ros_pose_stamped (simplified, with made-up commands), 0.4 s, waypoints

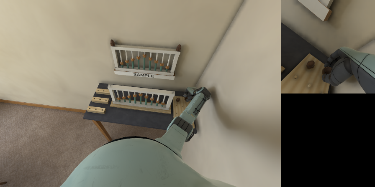R 612 -501 862, 0 0 -100, 96 -29 0, 23, tips 20 34 149, 31 77 149, 8 76 150, -14 49 71. Base. Head -9 53. Camera 104 -13 1687, 60 -10 -79, -16 -99 0
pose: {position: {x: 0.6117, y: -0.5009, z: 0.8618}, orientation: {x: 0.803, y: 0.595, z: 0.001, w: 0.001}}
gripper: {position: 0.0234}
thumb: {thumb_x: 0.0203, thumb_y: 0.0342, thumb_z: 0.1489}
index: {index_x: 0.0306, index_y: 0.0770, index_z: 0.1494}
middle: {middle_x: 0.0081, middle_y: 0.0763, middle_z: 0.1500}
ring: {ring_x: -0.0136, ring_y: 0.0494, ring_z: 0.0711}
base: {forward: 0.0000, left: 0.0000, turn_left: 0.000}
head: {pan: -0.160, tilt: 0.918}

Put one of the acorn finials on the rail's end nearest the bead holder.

pose: {position: {x: 0.6117, y: -0.5009, z: 0.8718}, orientation: {x: 0.803, y: 0.595, z: 0.000, w: 0.003}}
gripper: {position: 0.0078}
thumb: {thumb_x: 0.0203, thumb_y: 0.0482, thumb_z: 0.1449}
index: {index_x: 0.0304, index_y: 0.0726, index_z: 0.1489}
middle: {middle_x: 0.0079, middle_y: 0.0698, middle_z: 0.1481}
ring: {ring_x: -0.0136, ring_y: 0.0509, ring_z: 0.0672}
base: {forward: -0.0001, left: 0.0000, turn_left: 0.000}
head: {pan: -0.159, tilt: 0.918}
